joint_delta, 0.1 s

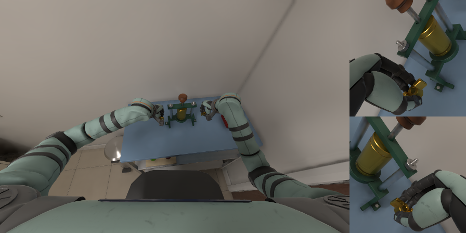R joints 19 18 -14 113 53 -103 39, 461 -158 170, 0 1 -100, 94 35 0, 10, tips 12 27 104, 20 49 105, 5 51 105. L joints 40 38 -52 117 54 -94 80, 432 82 172, 0 0 -100, -95 32 0, 9, tips 12 -26 104, 20 -49 106, 5 -46 104. Torso joints 345. Base. Camera 85 1 684, 57 0 -82, 1 -100 0

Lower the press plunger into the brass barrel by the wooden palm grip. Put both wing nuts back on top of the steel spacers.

R569486519509563386572490t501511496i499492497m500493497 L567489525491588444513491t503487496i498511496m500502499 B500500500
